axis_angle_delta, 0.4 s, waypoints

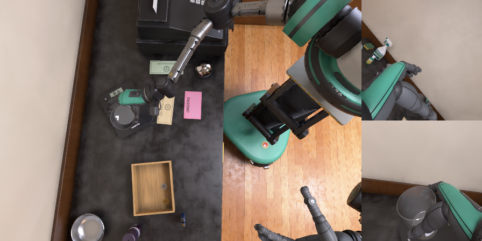R 640 -433 155, 62 7 -78, 50 -81 32, 81, tips 15 -6 125, 21 89 126, 4 91 126, -12 87 122, -28 84 109. L 499 59 517, -5 -100 -5, -100 4 1, 96, tips 15 12 123, 21 -106 124, 4 -106 125, -13 -107 122, -28 -104 102. Camera 586 -147 1005, -11 -14 -98, -74 67 -1

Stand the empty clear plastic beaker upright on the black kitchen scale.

right position: -1.5 -3.1 -2.2; rotation: 0.91 -0.29 -0.29 17.6; gripper: 6.6; thumb: -0.1 1.6 0.3; index: -0.1 -1.3 0.0; middle: 0.0 -1.1 -0.2; ring: 0.0 -0.1 0.0; little: 0.0 0.0 0.0
left position: -0.1 0.0 0.0; rotation: 0.12 -0.83 0.55 0.2
